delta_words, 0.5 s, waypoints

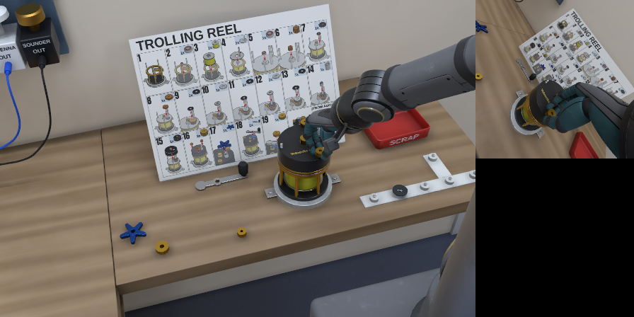R 113 697 711, 2 100 -1, -54 1 84, 10, tips 13 28 104, 20 51 105, 4 51 105. Base. Camera 1658, -4 70 71, 100 6 0

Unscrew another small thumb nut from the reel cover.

R up 3 away 2 ccw 61 tipleft 1 close 10t499512496i498495499m500492497 B500500500
